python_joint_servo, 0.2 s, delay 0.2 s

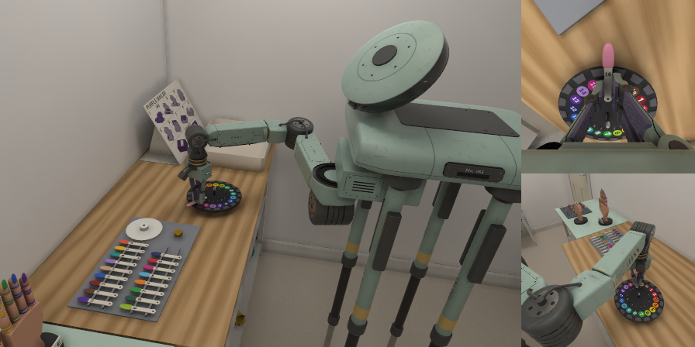R joints 78 100 -88 103 -81 91 -33, 670 -222 58, -2 -4 -100, 86 -52 0, 12. Torso joints 618. Base. Camera 358 928 853, 7 -86 -50, -99 -12 7
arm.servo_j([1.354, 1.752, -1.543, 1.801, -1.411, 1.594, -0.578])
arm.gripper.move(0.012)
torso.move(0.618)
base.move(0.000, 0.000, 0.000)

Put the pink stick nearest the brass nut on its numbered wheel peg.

arm.servo_j([1.353, 1.744, -1.554, 1.804, -1.421, 1.585, -0.576])
arm.gripper.move(0.009)
